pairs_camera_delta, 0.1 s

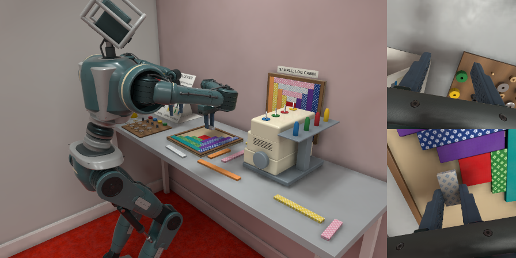R 81 -18 1519, 4 93 37, -78 26 -56, 23. L -97 -94 1670, 3 93 36, -74 26 -62, 59. Base. Camera 610, -3 -93 -36

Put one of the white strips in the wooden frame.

R: position x=+0 y=+10 z=+6 rotation rx=-0.7 ry=-0.1 rz=+0.3 grip=-23 | L: position x=+0 y=+0 z=+0 | base forward=+0 left=+0 turn_left=+0.0
